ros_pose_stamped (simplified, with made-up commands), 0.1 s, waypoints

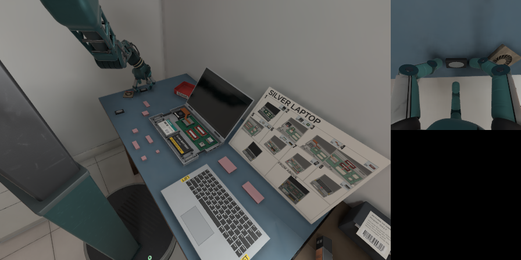R 509 273 822, 12 22 -97, -54 83 13, 63, tips 0 -40 152, 35 20 153, -34 20 152. Base. Camera -140 -401 1419, 63 29 -72, 49 -87 8
pose: {position: {x: 0.5095, y: 0.2733, z: 0.8223}, orientation: {x: -0.274, y: 0.953, z: 0.092, w: 0.088}}
gripper: {position: 0.0627}
thumb: {thumb_x: 0.0000, thumb_y: -0.0397, thumb_z: 0.1524}
index: {index_x: 0.0346, index_y: 0.0200, index_z: 0.1526}
middle: {middle_x: -0.0339, middle_y: 0.0196, middle_z: 0.1525}
base: {forward: 0.0000, left: 0.0000, turn_left: 0.000}

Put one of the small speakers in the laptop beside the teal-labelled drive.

pose: {position: {x: 0.5082, y: 0.2703, z: 0.8210}, orientation: {x: -0.276, y: 0.952, z: 0.092, w: 0.091}}
gripper: {position: 0.0407}
thumb: {thumb_x: 0.0000, thumb_y: -0.0278, thumb_z: 0.1524}
index: {index_x: 0.0238, index_y: 0.0138, index_z: 0.1526}
middle: {middle_x: -0.0236, middle_y: 0.0134, middle_z: 0.1525}
base: {forward: 0.0001, left: 0.0000, turn_left: 0.000}
